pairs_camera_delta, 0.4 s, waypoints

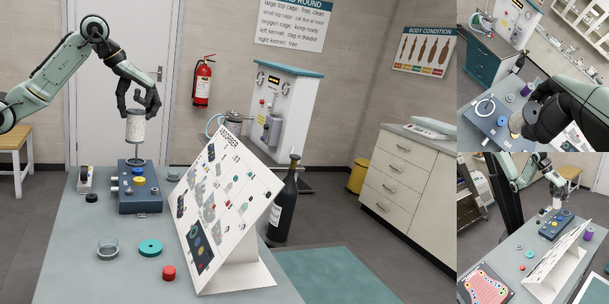R -284 -121 997, -15 93 33, 89 -2 45, 48, tips 19 21 149, 31 88 150, 7 89 150, -14 51 68. Base. Camera 524, 15 -93 -33

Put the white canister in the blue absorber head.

position x=-17 y=-59 z=+94 rotation rx=+2.0 ry=-9.5 rz=-3.0 grip=-15 thumb thumb_x=+3 thumb_y=+36 thumb_z=-9 index index_x=-2 index_y=-19 index_z=-4 middle middle_x=+0 middle_y=-17 middle_z=-5 ring ring_x=+0 ring_y=+0 ring_z=+0 | base forward=+0 left=+0 turn_left=+0.0
